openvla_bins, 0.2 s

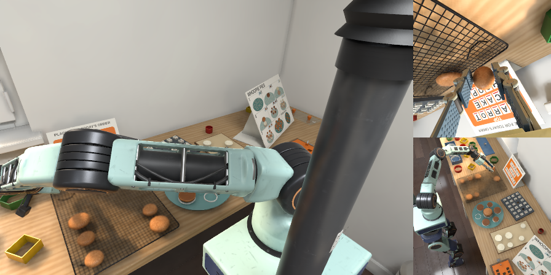R -497 166 843, -11 24 96, -99 -5 -10, 38. Base. Camera 647, 3 -86 -50

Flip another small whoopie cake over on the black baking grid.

128 136 132 142 126 120 65 128 128 128
